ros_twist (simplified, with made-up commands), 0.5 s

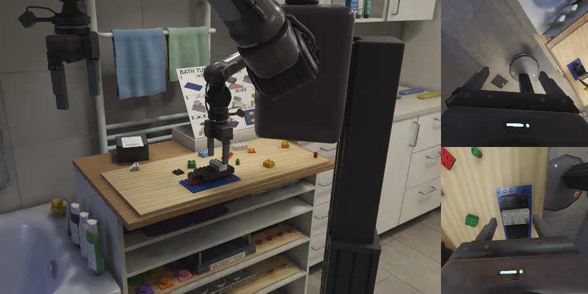R 307 -346 96, 0 0 -100, -71 70 0, 78. L 471 208 424, 0 0 -100, 0 -100 0, 110. Base. Camera 29 937 618, 19 -92 -35, -98 -21 1

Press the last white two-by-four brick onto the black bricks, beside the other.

right_twist: {linear: {x: -0.009, y: -0.134, z: 0.029}, angular: {x: 0.01, y: 0.00, z: -0.67}}
right_gripper: {position: 0.078}
left_twist: {linear: {x: -0.001, y: -0.001, z: 0.000}, angular: {x: 0.00, y: 0.00, z: 0.00}}
left_gripper: {position: 0.110}
cmd_vel: {linear: {x: 0.000, y: 0.000}, angular: {z: 0.000}}
